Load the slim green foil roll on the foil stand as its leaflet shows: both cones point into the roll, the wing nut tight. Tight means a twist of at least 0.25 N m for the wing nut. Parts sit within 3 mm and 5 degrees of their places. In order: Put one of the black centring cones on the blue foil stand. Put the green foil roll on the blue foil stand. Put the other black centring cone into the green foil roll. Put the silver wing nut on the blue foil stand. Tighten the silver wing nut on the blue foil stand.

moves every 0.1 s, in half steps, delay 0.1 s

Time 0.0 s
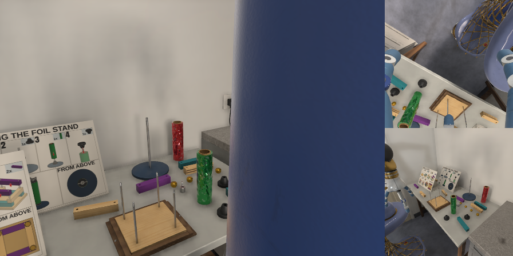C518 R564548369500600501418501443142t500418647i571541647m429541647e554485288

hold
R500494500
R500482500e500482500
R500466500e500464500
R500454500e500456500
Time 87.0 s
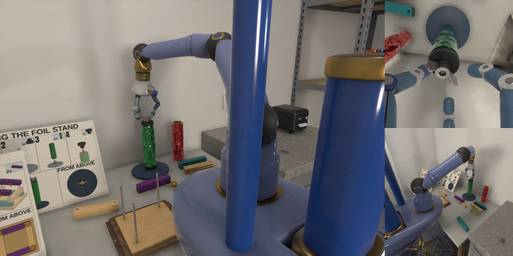C518 R447564509490598514402493482061t500461647i534520646m467519646e524499462

R484500459499492497500
R471500466500492500500
R462500478500492500500
R457500493501492498500t500503499
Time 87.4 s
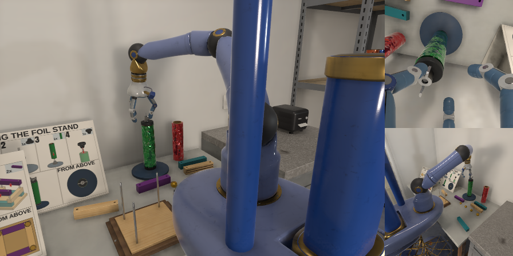C518 R443564501490599514403494476064t500457648i534520647m467519646e524496460

R459500509501492498500t500504499
R465500522500492500500t500505499
R476500531500492500500t500506499
R490500539503492499500
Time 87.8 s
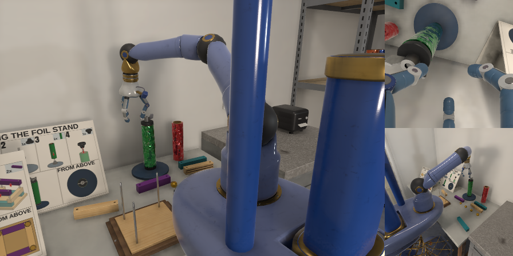C518 R435564503491599513405495470063t500459647i534520647m467519646e516500461

R507502540503492499500t500504499
R522500535502492501500t500501500
R534500527502492501500t500499500
R542502513501492498500t500497501
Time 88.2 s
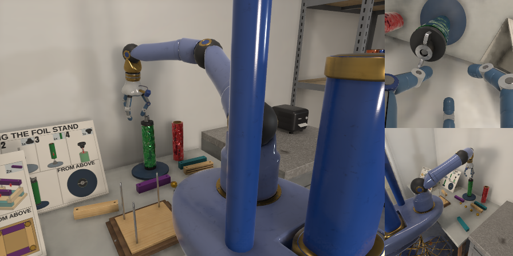C518 R437564511490599513406495465059t500466646i534520647m467519646e513504462

R544502499501492498500t500496501
R542500483500492500500t500495501
R534500471500494500500t500494501
R520500463
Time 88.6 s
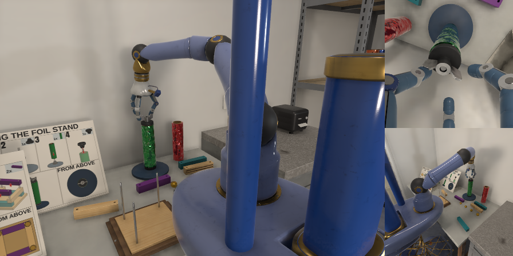C518 R445564510490599514408496460060t500464646i534520647m467519646e523501463

R504500463t500496501
R497500471
R493500480
Rt500501499
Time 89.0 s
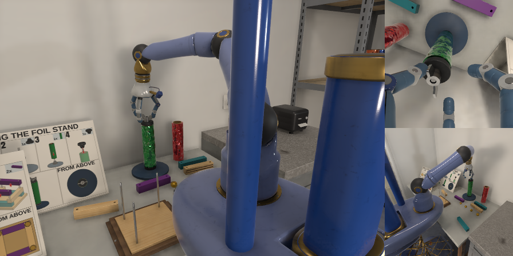C518 R447565503490599514409497459064t500458647i534520647m467519646e527498461

Rt500503499
hold
Rt500504499
R500500500
